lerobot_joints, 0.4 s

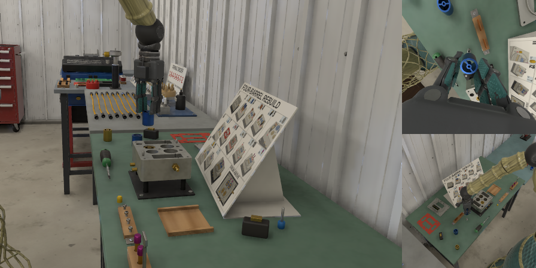R joints 149 7 25 115 -28 -42 -11, 636 -56 176, 0 0 -100, 78 -63 0, 35. Torso joints 588. Base. Camera 446 -1247 413, 29 92 -26, 96 -28 6
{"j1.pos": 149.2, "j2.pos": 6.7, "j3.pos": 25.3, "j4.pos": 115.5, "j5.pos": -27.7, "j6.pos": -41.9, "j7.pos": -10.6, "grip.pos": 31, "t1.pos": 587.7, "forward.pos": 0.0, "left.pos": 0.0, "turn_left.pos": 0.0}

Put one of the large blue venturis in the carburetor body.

{"j1.pos": 151.4, "j2.pos": 14.9, "j3.pos": 17.3, "j4.pos": 115.4, "j5.pos": -31.1, "j6.pos": -45.1, "j7.pos": -13.8, "grip.pos": 0, "t1.pos": 586.5, "forward.pos": 0.0, "left.pos": 0.0, "turn_left.pos": 0.0}
